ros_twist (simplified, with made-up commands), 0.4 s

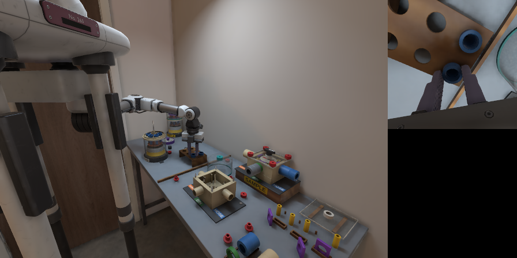R 507 -357 71, 0 0 -100, -16 -99 0, 29. Base. Camera -359 -486 491, 94 13 -31, 13 -99 -2

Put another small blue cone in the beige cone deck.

twist: {linear: {x: 0.022, y: 0.035, z: 0.162}, angular: {x: 0.00, y: 0.00, z: 0.04}}
gripper: {position: 0.026}
cmd_vel: {linear: {x: 0.000, y: 0.000}, angular: {z: 0.000}}
